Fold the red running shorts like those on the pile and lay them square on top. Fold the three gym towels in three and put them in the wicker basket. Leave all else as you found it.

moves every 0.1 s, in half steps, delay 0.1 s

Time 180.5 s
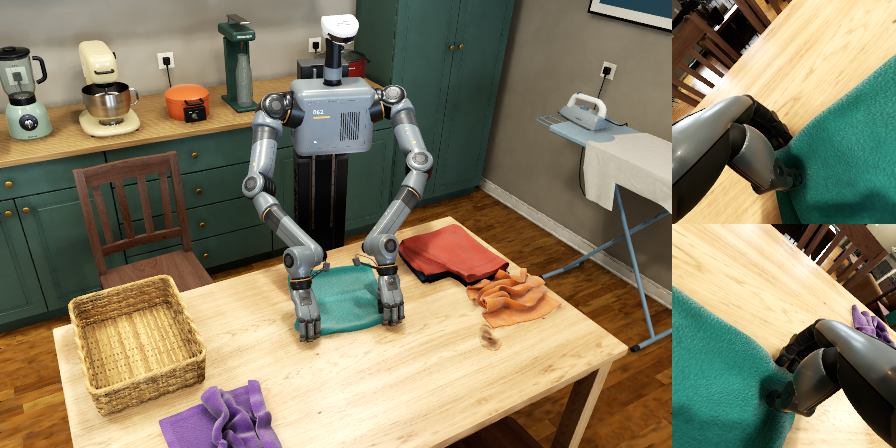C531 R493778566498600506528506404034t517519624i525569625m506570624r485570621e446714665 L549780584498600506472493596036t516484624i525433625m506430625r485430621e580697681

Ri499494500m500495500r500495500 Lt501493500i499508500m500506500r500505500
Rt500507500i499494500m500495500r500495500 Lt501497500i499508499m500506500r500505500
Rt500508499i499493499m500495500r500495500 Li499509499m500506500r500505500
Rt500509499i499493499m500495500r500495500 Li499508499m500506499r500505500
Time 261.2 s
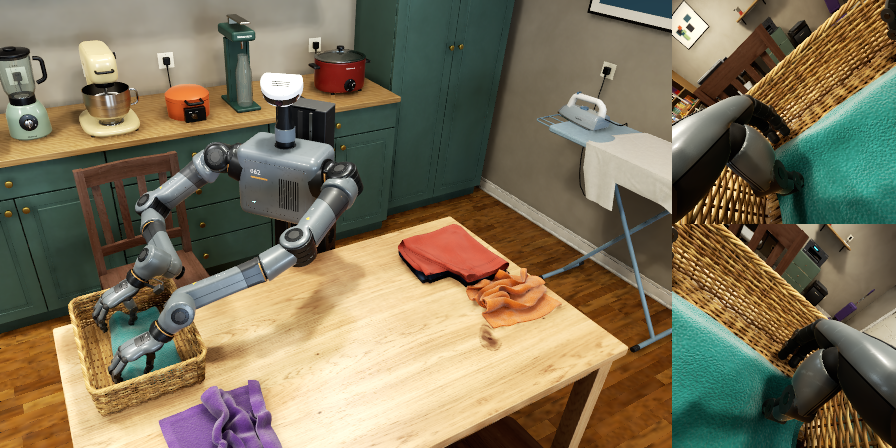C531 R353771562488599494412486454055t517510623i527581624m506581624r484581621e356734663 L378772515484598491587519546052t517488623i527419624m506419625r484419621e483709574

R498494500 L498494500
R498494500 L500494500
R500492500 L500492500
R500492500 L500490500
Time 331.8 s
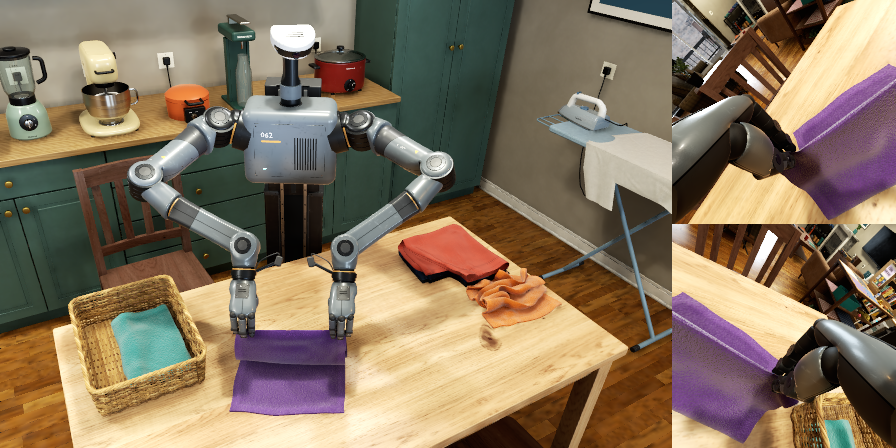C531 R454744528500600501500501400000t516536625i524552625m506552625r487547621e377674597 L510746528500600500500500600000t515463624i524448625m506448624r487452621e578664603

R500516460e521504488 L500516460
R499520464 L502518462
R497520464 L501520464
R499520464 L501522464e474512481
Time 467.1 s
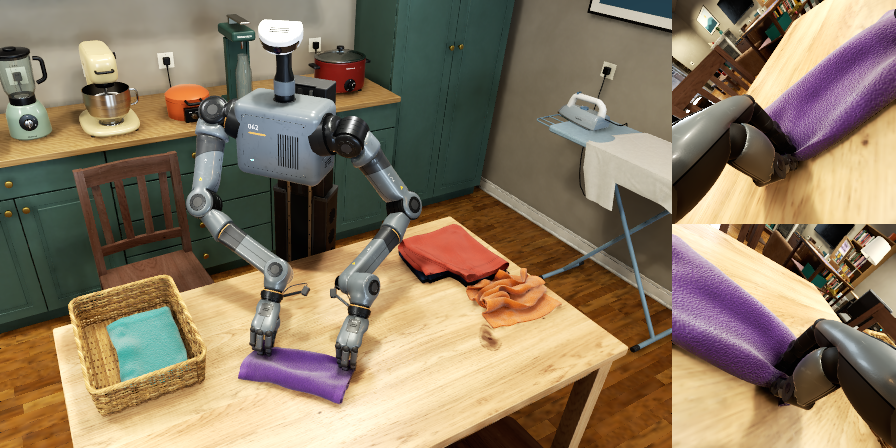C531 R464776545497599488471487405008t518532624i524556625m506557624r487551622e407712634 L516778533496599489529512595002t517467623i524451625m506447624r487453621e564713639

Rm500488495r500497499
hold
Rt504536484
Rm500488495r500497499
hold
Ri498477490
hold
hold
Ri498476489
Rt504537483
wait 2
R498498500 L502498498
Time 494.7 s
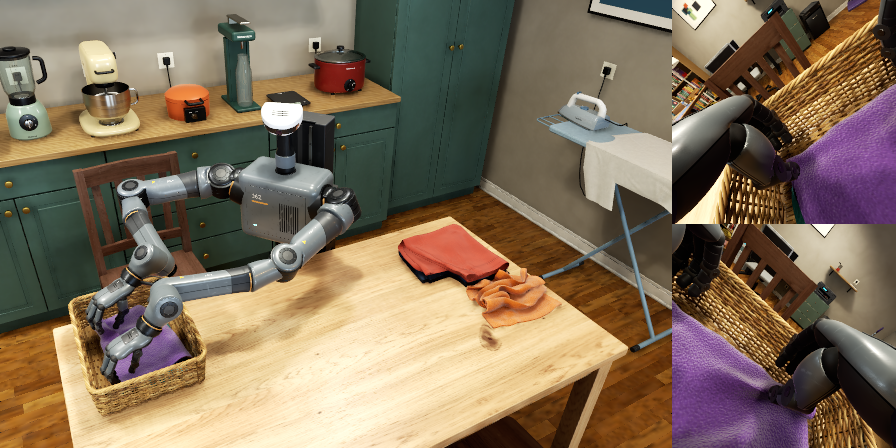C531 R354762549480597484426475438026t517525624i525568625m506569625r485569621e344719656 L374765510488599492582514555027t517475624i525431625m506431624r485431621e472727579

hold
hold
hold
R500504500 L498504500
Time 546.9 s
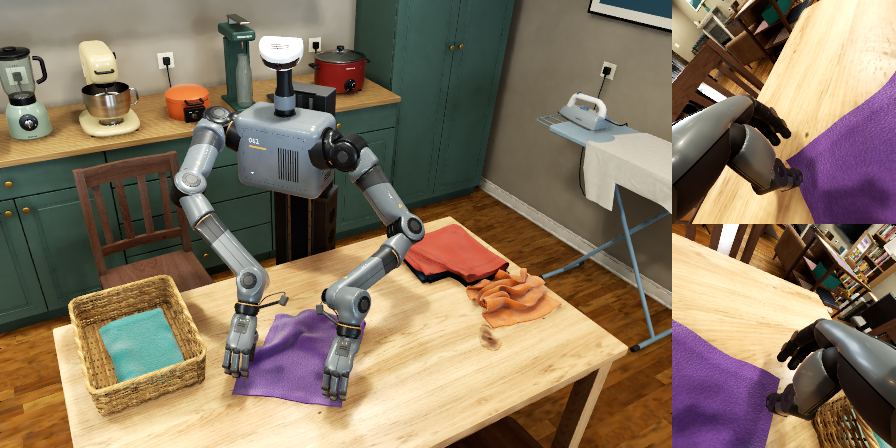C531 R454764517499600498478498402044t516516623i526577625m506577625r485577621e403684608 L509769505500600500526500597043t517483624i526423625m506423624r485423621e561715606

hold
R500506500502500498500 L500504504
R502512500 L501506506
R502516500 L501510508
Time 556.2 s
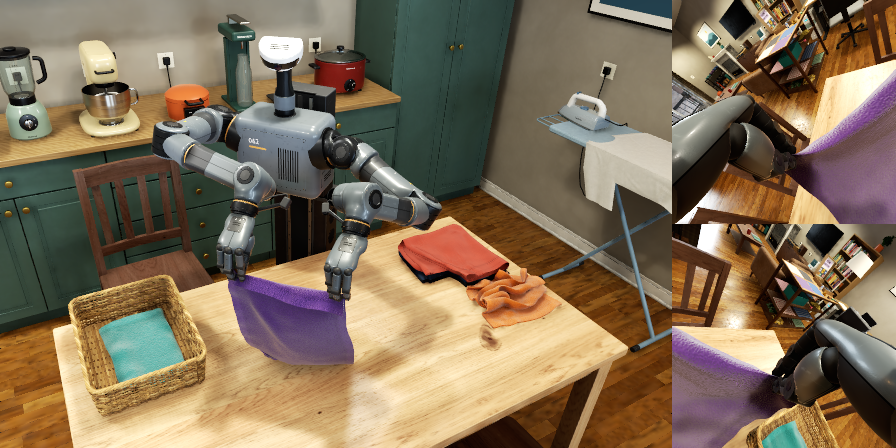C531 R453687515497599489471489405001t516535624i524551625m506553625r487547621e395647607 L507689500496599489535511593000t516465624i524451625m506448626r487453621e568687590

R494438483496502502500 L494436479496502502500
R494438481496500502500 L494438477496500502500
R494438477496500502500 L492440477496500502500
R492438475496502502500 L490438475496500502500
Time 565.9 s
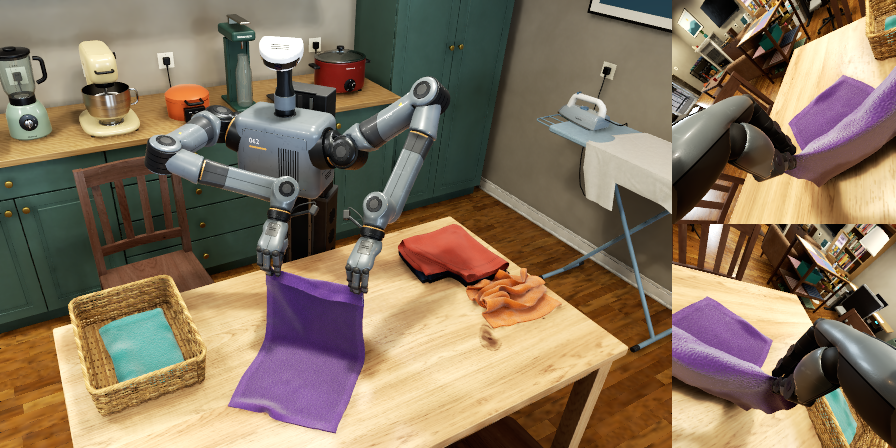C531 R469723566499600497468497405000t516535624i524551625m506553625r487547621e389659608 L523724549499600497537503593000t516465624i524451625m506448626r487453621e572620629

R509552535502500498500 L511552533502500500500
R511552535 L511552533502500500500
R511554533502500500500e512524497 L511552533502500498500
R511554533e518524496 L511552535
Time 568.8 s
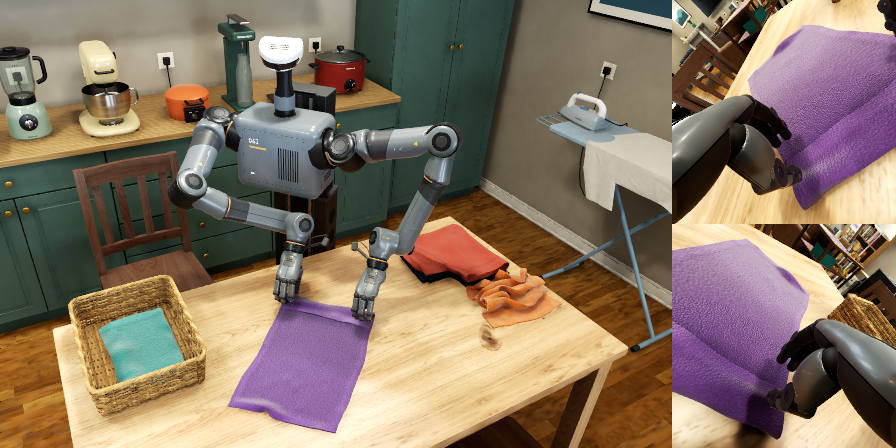C531 R478767595501600500469501405038t517519623i526574625m506574624r485574622e402685608 L532769579501600500537500593038t517481623i526426624m506427625r485426621e583645616

R500496502 L500494502
R500494502 L500496502
hold
hold
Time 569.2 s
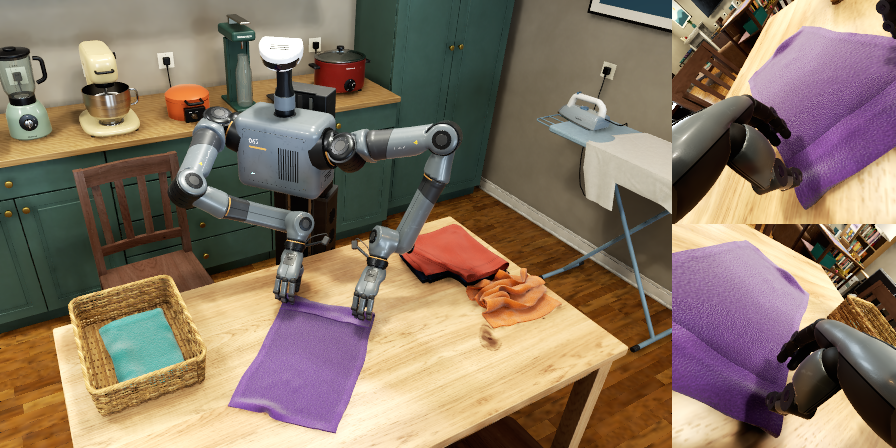C531 R478766596501600500469501405042t517517623i526576625m506576625r485576621e402684607 L532768579501600500537500593042t517483624i526424624m506424625r485424621e583644617

hold
hold
R498490498 L500488498
R497476494 L499474494
R495462489 L495462489
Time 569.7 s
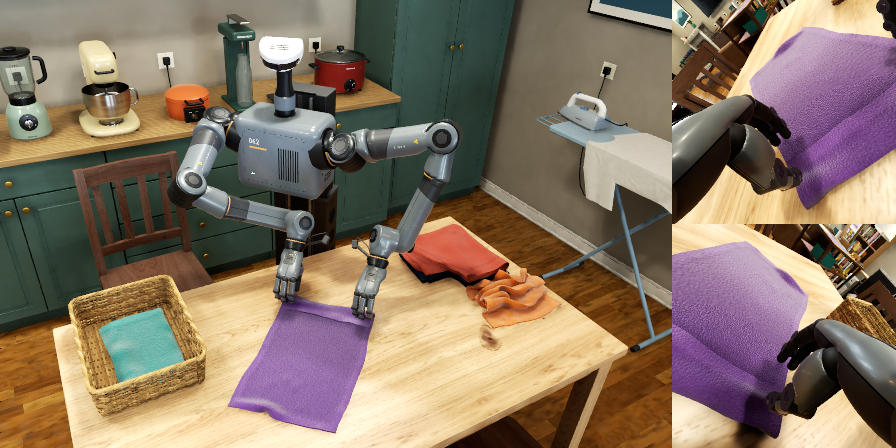C531 R478765595501600500469501405042t517517623i526576625m506576625r485576621e402684607 L532766579501600500537500593042t517483624i526424624m506424625r485424621e583643618

R496456484 L494458483
R492462473 L492462475
R491472465e486472497 L491472465500498500500
R489482451 L489482451500494500500
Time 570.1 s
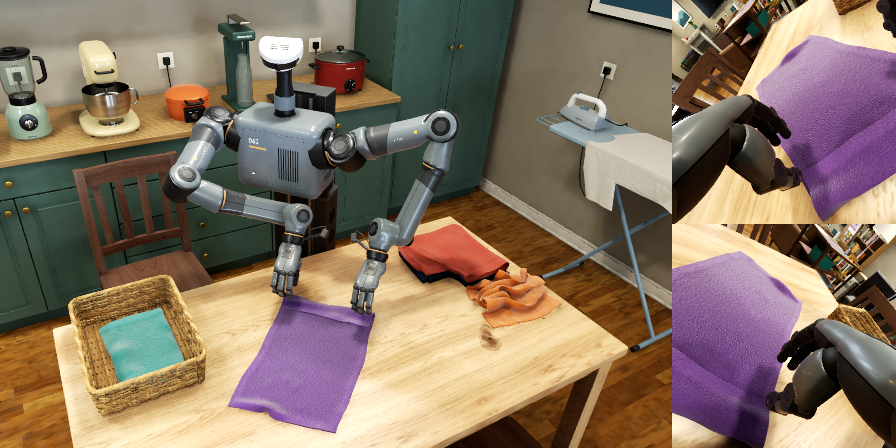C531 R477757591501600500469501405042t517517623i526576625m506576625r485576621e399680607 L530758574501600500537500593042t517483624i526424624m506424625r485424621e582638624

R485488440 L487488441500494500500
R484492432 L488492433500494500500
R485492426500498500500 L487494426498494500500
R483494426e492484499 L485494424498494500500
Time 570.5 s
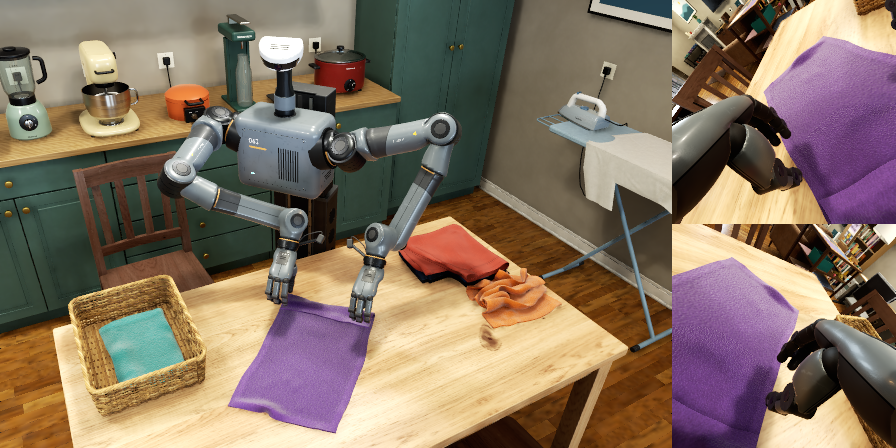C531 R474754580501600501469501405042t517517623i526576625m506576625r485576621e396676607 L528756563501600501534499594042t517483624i526424624m506424625r485424621e582640620

R483496426e494484499 L485496426498494500500
R484498430e496488500 L482498430500494500500
R482502434 L484502434
R482508436 L484508436
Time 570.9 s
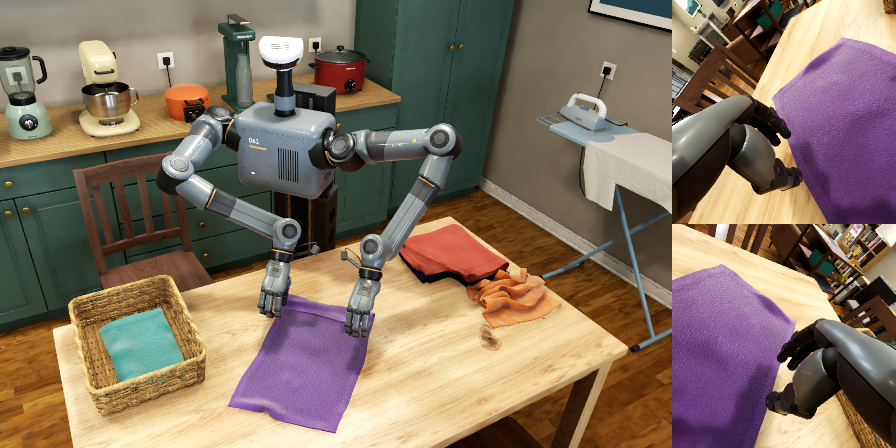C531 R471754562500600501470501405042t517517623i526576625m506576625r485576621e395673607 L524755546500600501530499596042t517483624i526424624m506424625r485424621e582645612

R482514438498498500500 L482514436
R482520438 L482520436
R481524440e514510497 L482522438
R483524448e512508499 L483522448
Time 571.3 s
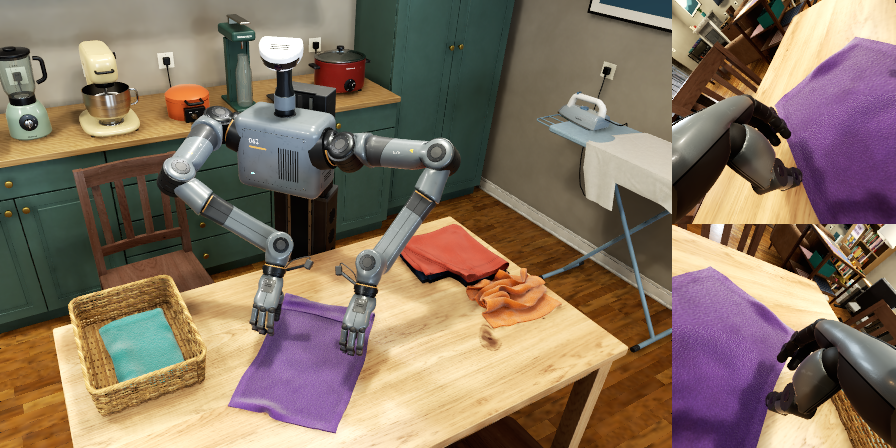C531 R467758548500600501471501404042t517517623i526576625m506576625r485576621e396675607 L521759532501600501529499596042t517483624i526424624m506424625r485424621e579653603

R486520457e512510499 L486520457
R489516469 L491516469
R492512479 L494512479
R497506490 L495506489
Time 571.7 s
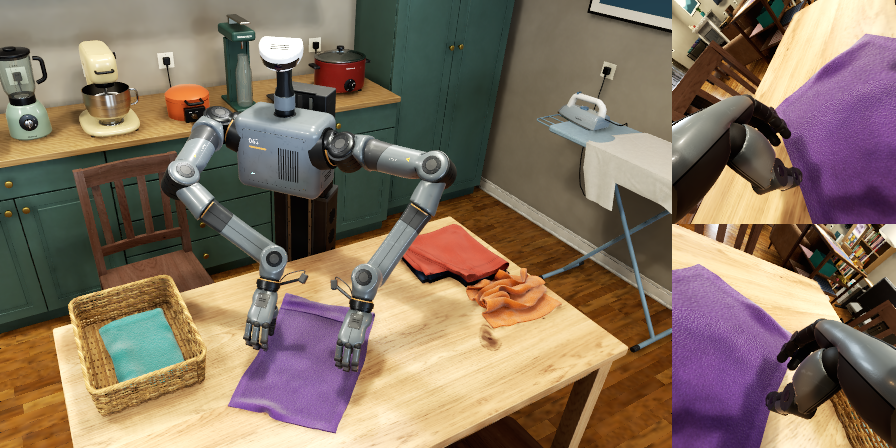C531 R464762540500600501470501404042t517517623i526576625m506576625r485576621e398677606 L518763523501600501529499596042t517483624i526424624m506424625r485424621e576659596

R500502498
hold
L502498500
L502500500
R498506498 L500504498
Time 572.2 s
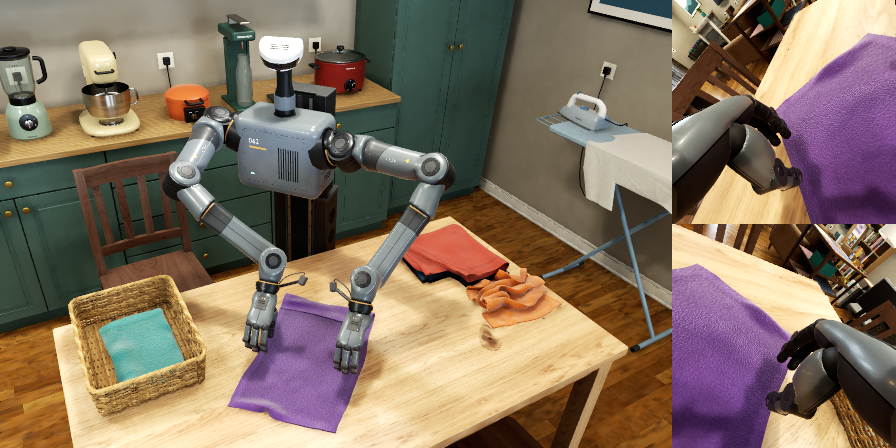C531 R464762539501600500471500404042t517517623i526576625m506576625r485576621e399677606 L518764522501600500529500596042t517483624i526424624m506424625r485424621e575660595

R498512496 L500512498
R500518496 L500518498
R501524494 L500524496
R501530492 L501530494
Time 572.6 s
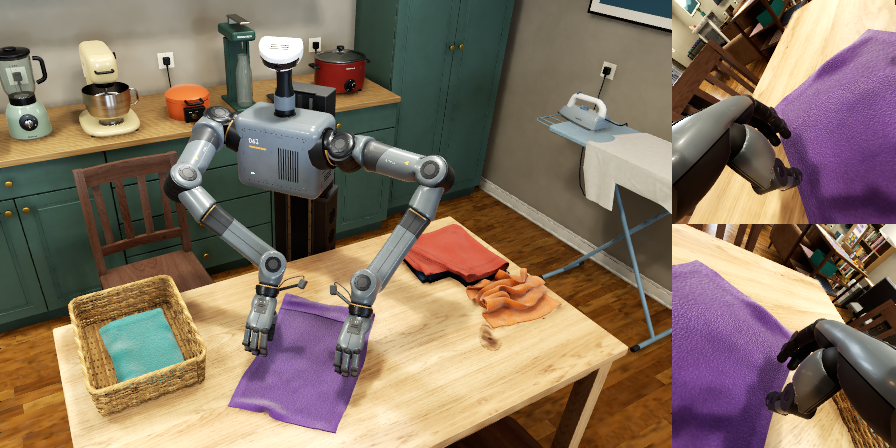C531 R464765538500600501470501404042t517517623i526576625m506576625r485576621e400679607 L518767522501600500529499596042t517483624i526424624m506424625r485424621e575661594

R501536494 L501536494
R498540496 L500538496
R500540496e518520504 L500538498
R500534498 L500534500
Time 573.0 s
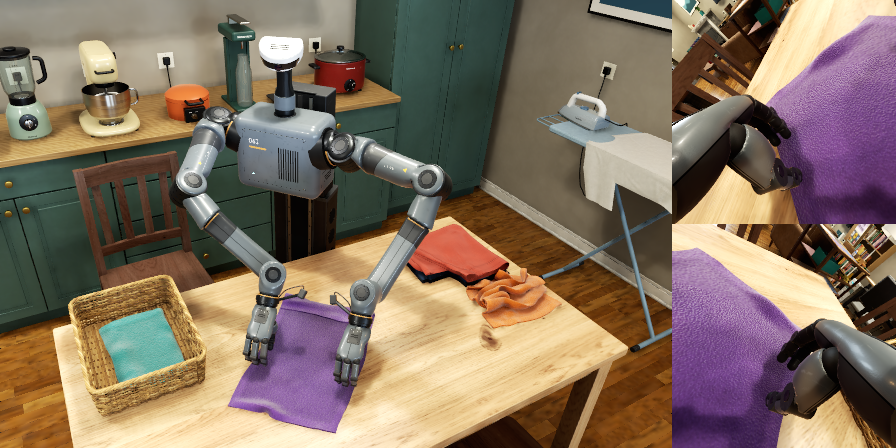C531 R464774537501600501470501404042t517517623i526576625m506576625r485576621e403684607 L518774521501600500530499596042t517483624i526424624m506424625r485424621e573667592

R500526500 L500528500e494518495
R498520500 L500520500e494514495
R500516500 L500514500e495510493
hold
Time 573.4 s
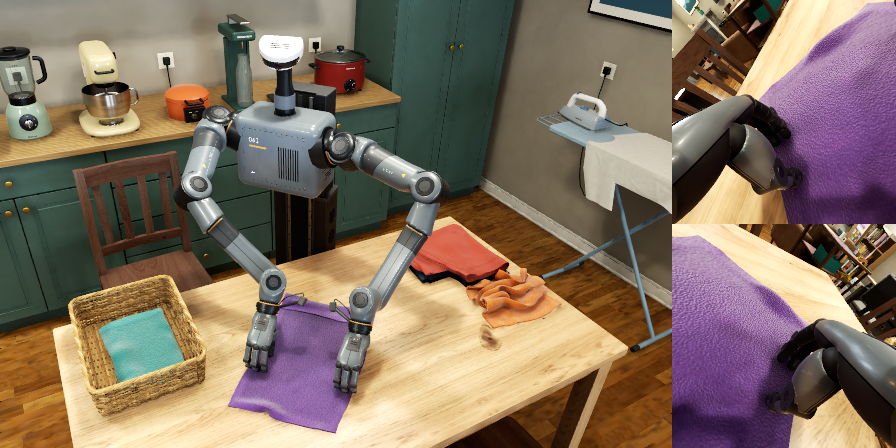C531 R464779536501600500470501405042t517517623i526576625m506576625r485576621e406687608 L518780521501600500529500596042t517483624i526424624m506424624r485424621e572671591

Ri500499500 L500508502
hold
hold
Rt500503500i500497500m500497500r500497500 Lt500496500i500502500m500502500r500503500
Rt500505500i499495500m500495500r500495500 Lt500494500i500504500m500504500r500505500
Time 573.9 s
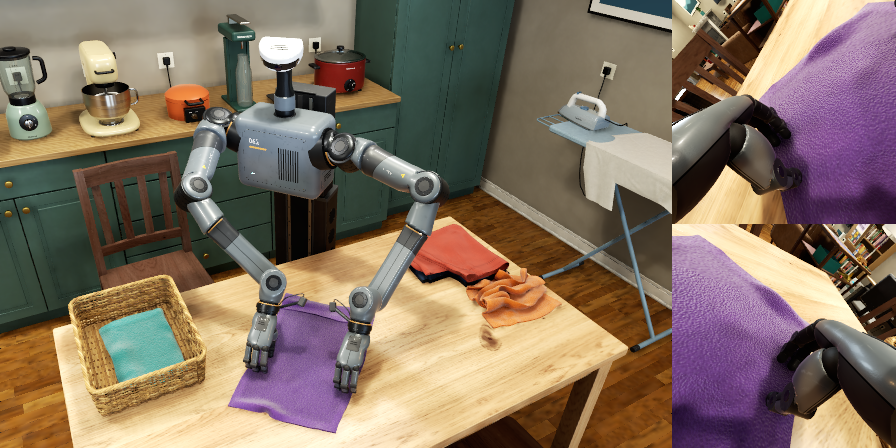C531 R464779536501600500470500405042t517517623i526576625m506575624r485576621e406688608 L518780521501600500529500596042t516483623i526424624m506424624r485425621e572671590

Ri499495500r500495500 Lr500505500
Ri499494500m500495500r500495500 Li500504500m500504500r500505500
Rt500504500i499494500m500495500r500495500 Lt501495500i500504500m500504500r500505500
Rt500504500i499494500m500495500r500495500 Lt501495500i500504500m500504500r500505500
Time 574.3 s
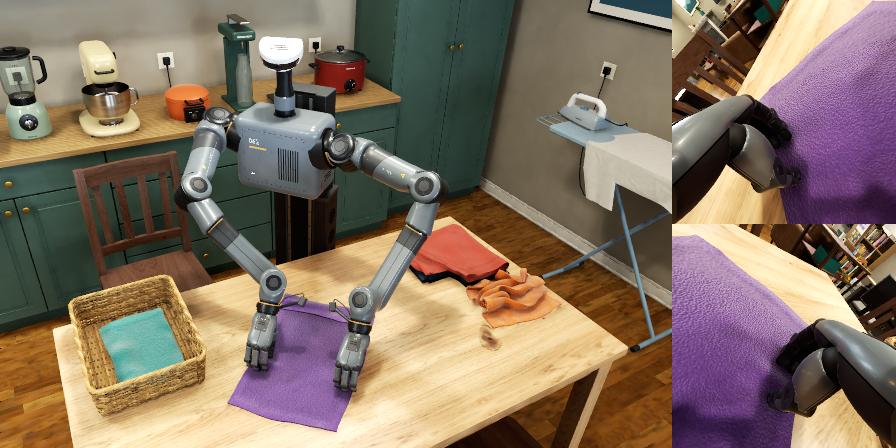C531 R464779537501600500470500405033t517520623i526570625m506570624r485569621e406688608 L518780521501600500529500596035t516480624i526428624m506429624r485431621e572671590

Rt500505500i499494500m500495500r500495500 Lt501495500i500504500m500504500r500505500
Rt500505500i499493499m500495500r500495500 Lt501494500i500504500m500504501r500505500
Rt500505500i499493499m500495500r500495500 Lt501494500i500504500m500504501r500505500
Rt500506500i499494500m500495500r500495500 Lt501494500i500505500m500504500r500506500
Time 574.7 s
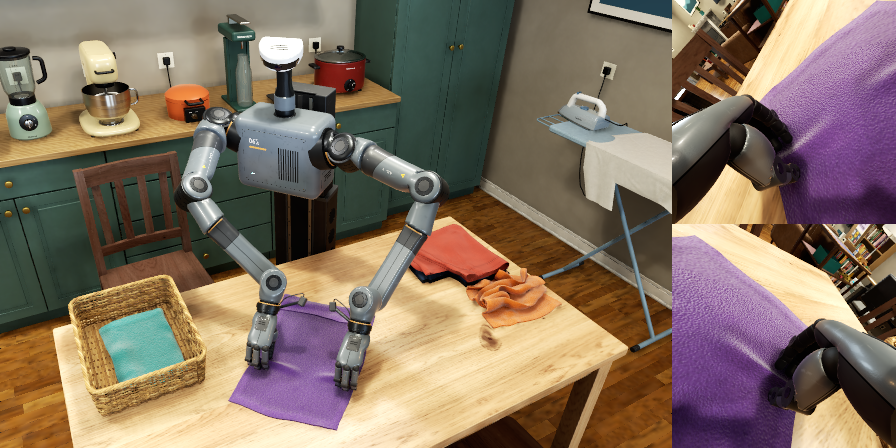C531 R464779537501600500470500405023t516524624i525563625m506563624r486563621e406688608 L518780521501600500529500596027t516477624i525432625m506433625r486437621e572671590

Rt500506500i500495500m500495500r500495500 Lt500493500i500505500m500505500r500506500
Rt500506500i500495500m500495500r500495500 Lt500493500i500505500m500505500r501506500
Rt501507500i499494500m500495500r500495500 Lt500492499i500505500m500505500r501506500
Rt501507500i499494500m500495500r500495500 Lt501492499i500505500m500505500r501506500
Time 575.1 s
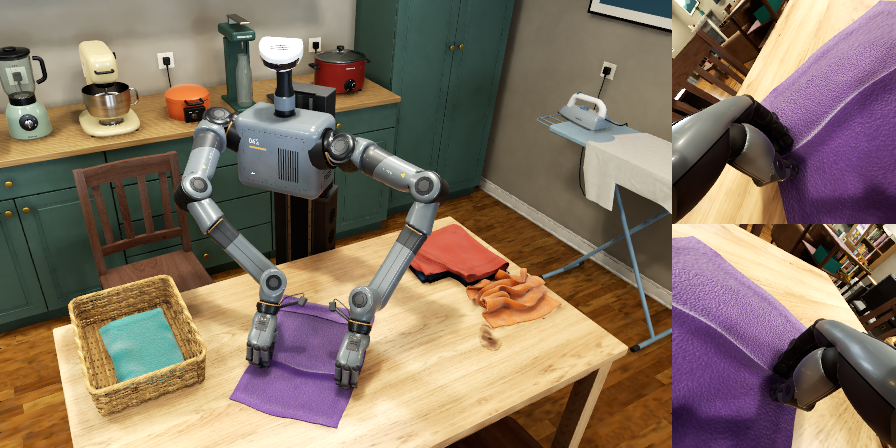C531 R464779537501600500470500404012t516529624i524557625m506557624r487557621e406688608 L518779521501600500529500596017t516472624i525438625m506439625r487444621e572671590

Rt501507499i499493499m500495500r500495500 Lt501492499i499505500m500505500r501506500
Rt500508499i499493498m500495500r500494500 Li499506500m500505500r500505499
Rt500504499m500495500r500494500 Lt500494500i499506500m500505500
Rm500495500 Lt500494500i499507500m500505500
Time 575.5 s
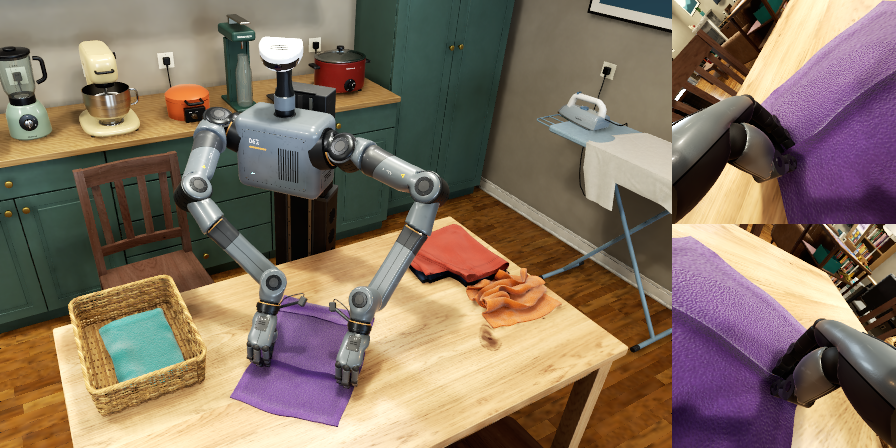C531 R464779537501600500470500404004t516532624i524552625m506552625r487550621e406688608 L518779521501600500530500596005t517466624i524443625m506444625r487451621e572671590

Rt502516495i499492497m500496498 Lt500493500i499507499m500506500r500501500
Rt503528490i499485494m500494496 Lt500498499i499507498m500506499
Rt505538483i498480491m500491494 Lt501493499i500505499m500502499
Lt502480494i499511496m500505497
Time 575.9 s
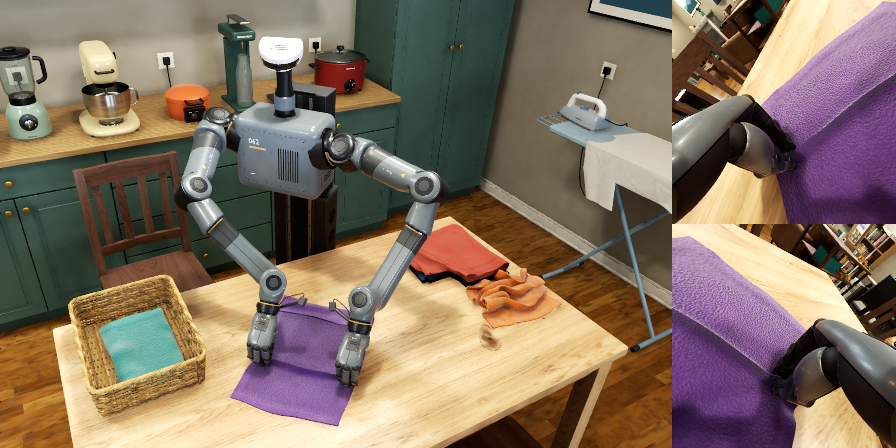C531 R464779537501600500470500405001t516533624i524551625m506551625r487547621e406688608 L518779520501600500530500596002t516466625i524447626m506448626r487452621e572671590

Ri498479490 Lt504468487i499518492m500509495
Rm500490495 Lt506461481i498523489m500511494
Rt505537483 Lt506460481m500511494
hold
hold
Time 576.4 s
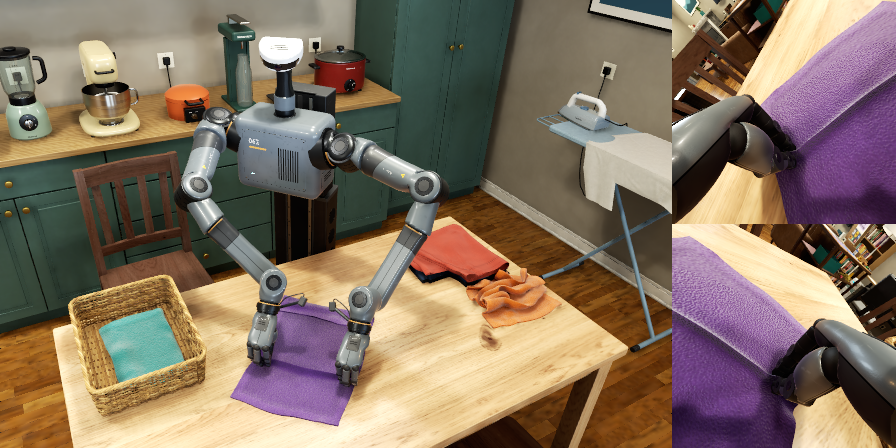C531 R464779537501600500470500405000t516534624i524551625m506551625r487547621e406688608 L518779521501600500529500596000t516463625i524448626m506448625r487452621e572671590

Rm500489495 Lt506462481
hold
Rm500489494
Ri498478490m500489494
hold
hold
Rt505538482m500488494
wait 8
R498498500 L502500498
R498486500 L502490498
R498472500 L502476498
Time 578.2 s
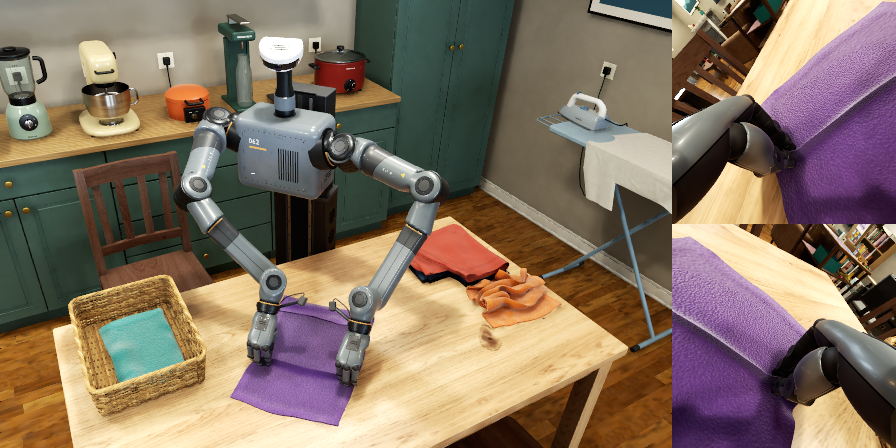C531 R464778537501600500470501405000t516534624i524550625m506551625r487547621e405688608 L518779521501600500529500596000t516463625i524448626m506448625r487452621e572671590

R500458502 L500460498
R500446502e487464493 L500446500
R498436502e483456492 L500438500
R498434502e478456494 L500436500
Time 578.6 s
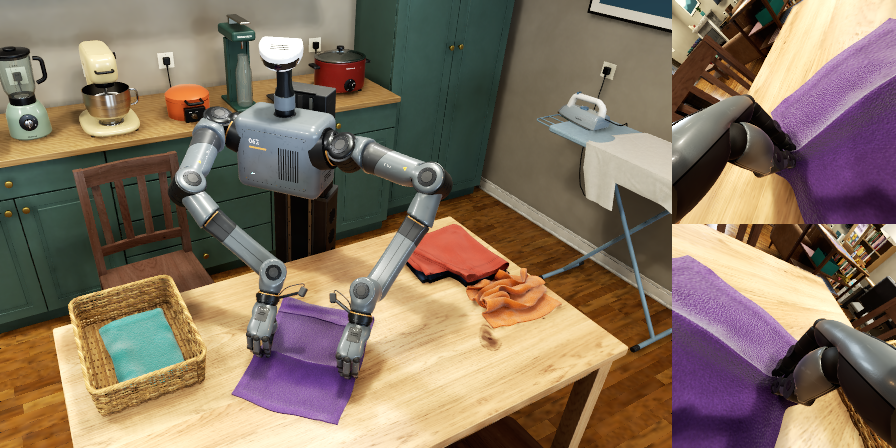C531 R464770537501600500470500404000t516534624i524550625m506551625r487547621e402683607 L518772520501600500529500596000t516463625i524448626m506448625r487452621e573665592

R500436502e482462494 L500436500500500500500
R500434502e482462496 L500434502
R500432502e486462497 L500432502
R500434502e486462499 L500434504
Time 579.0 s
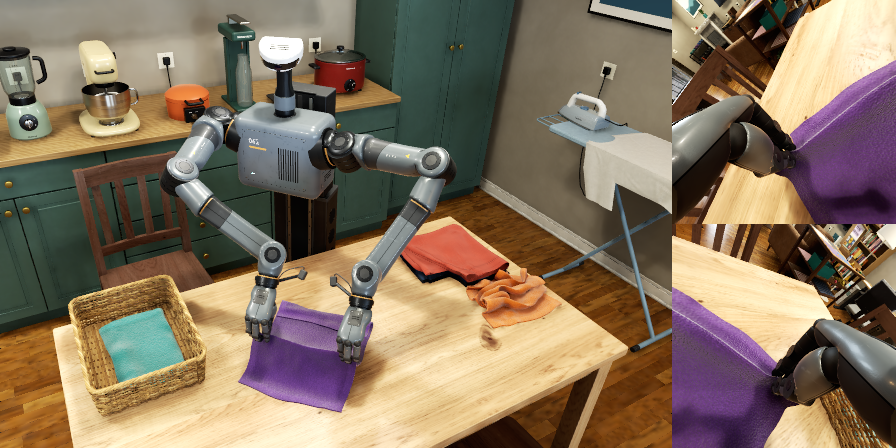C531 R464755537501600500470500404000t516534624i524550625m506551625r487547621e398674606 L518756520500600500529500596000t516463625i524448626m506448625r487452621e575656596

R500434502e490462497 L502434502
R500434502 L502436502
R500434502 L500434502
R498434502 L500434502
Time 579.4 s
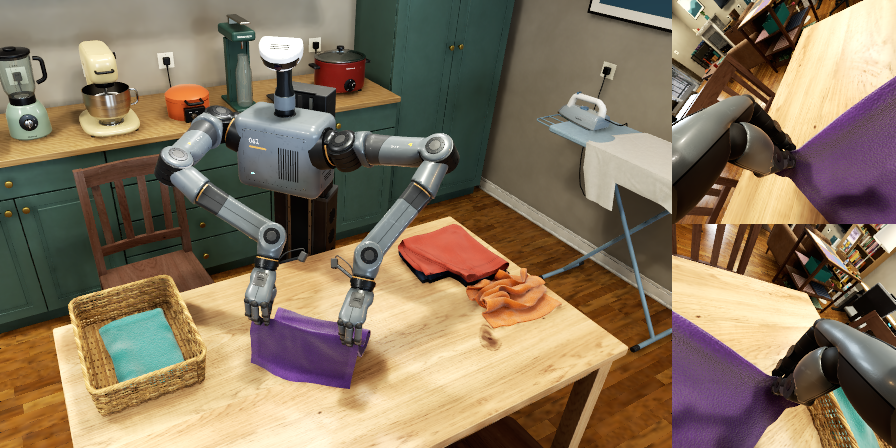C531 R464740537500600500471500404000t516534624i524550625m506551625r487547621e395666606 L518742521500600500529500596000t516463625i524448626m506448625r487452621e578649601

R500434502 L500432500
R500434500e494460503 L500434500
R500434500 L500434500
R498434500500502500500 L500434500498500500500
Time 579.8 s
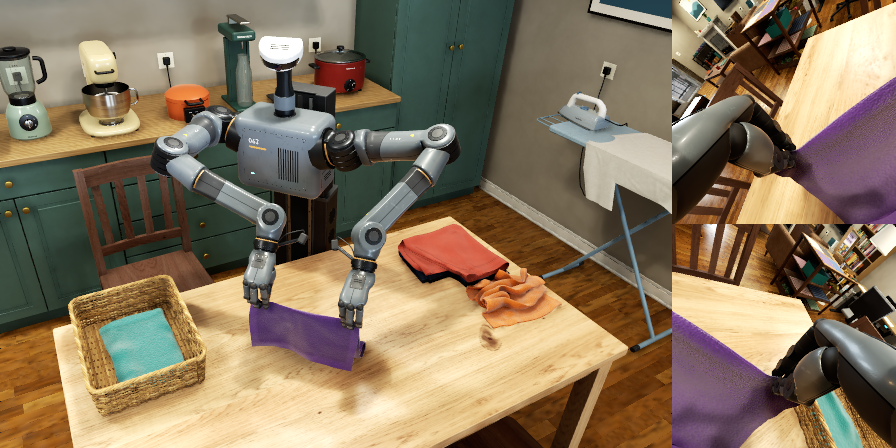C531 R464726538500600500471500404000t516534624i524550625m506551625r487547621e393659606 L518727521500600500529500596000t516463625i524448626m506448625r487452621e579645607

R498434498 L498434500
R496434498 L496434498
R496434496 L496434496
R497434494498500500500e499464506 L497434494
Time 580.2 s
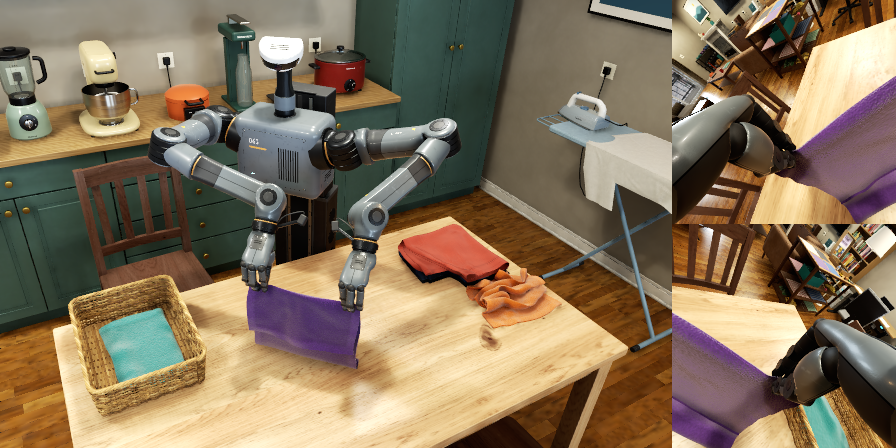C531 R463712537500600500470500405000t516534624i524550625m506551625r487547621e392652607 L517713521500600499529501596000t516463625i524448626m506448625r487452621e580642612

R497434494 L497434492498500500500
R495434493 L495434491
R493434491 L495434493
R493434489498500502500 L495434491
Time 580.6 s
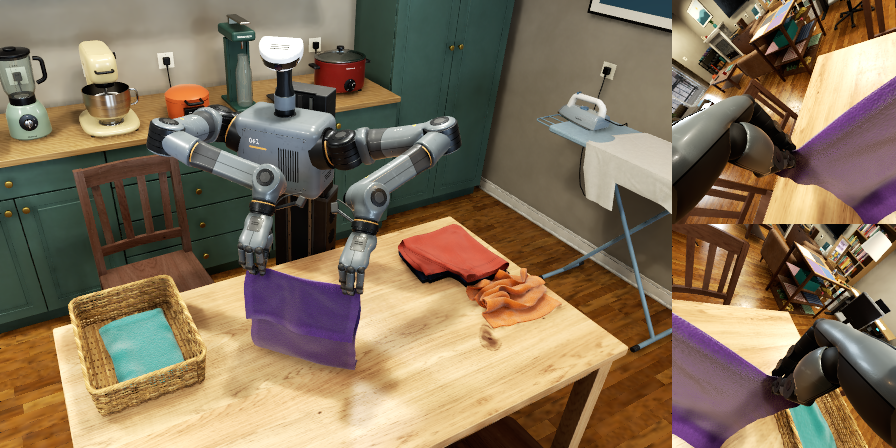C531 R462698535500600499470499405000t516534624i524550625m506551625r487547621e391645609 L516699519500600498529502596000t516463625i524448626m506448625r487452621e580641613

R493434491 L493436489
R493434489 L493436489498500502500
R493436489e505470509 L493436489
R493444491498500500500 L495442489
